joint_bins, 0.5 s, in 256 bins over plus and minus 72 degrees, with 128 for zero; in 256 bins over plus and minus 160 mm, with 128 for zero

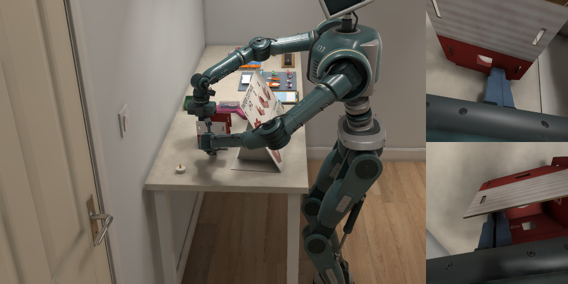R joints 86 -5 -111 39 -76 74 -38, 583 -5 905, 0 0 -100, -99 16 0, 1. L joints 58 34 -80 66 134 -53 88, 519 65 867, -2 -86 -51, -100 3 -1, 0. Torso joints 443. Base. Camera 238 2010 1871, 13 -88 -45, -99 -13 -5

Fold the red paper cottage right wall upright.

128 128 128 127 128 129 127 7 127 127 128 126 128 128 127 0 128 128 128 128
